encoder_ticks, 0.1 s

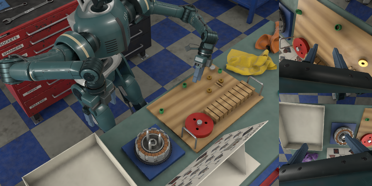R joints -7 118 26 105 -58 99 -155, 360 -389 1187, 0 0 -100, 0 100 0, 110. L joints 55 47 -54 102 88 -79 48, 469 142 956, 4 -51 -86, -3 86 -51, 45. Torso joints 416. Base. Camera 902 -828 2032, -43 51 -74, 81 59 -6
1970,3386,2342,3240,1382,3170,287,110,2678,2580,1435,3210,3053,1145,2595,45,416,0,0,2048

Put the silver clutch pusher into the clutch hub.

1970,3387,2343,3239,1383,3170,287,110,2715,2628,1412,3200,3035,1064,2565,45,416,0,0,2048
